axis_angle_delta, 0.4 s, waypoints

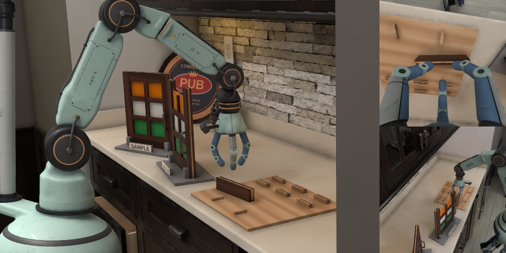R 358 -255 110, -1 0 -100, 73 68 0, 44, tips 0 -30 146, 26 15 147, -26 15 147. Base. Camera -1045 -1320 615, 74 64 -22, 65 -76 -5

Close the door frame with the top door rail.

position: 0.0 0.0 -6.8; rotation: 0.17 0.22 0.96 0.5; gripper: 4.4; thumb: 0.0 0.0 0.0; index: 0.0 0.0 0.0; middle: 0.0 0.0 0.0
base: 0.0 0.0 0.0
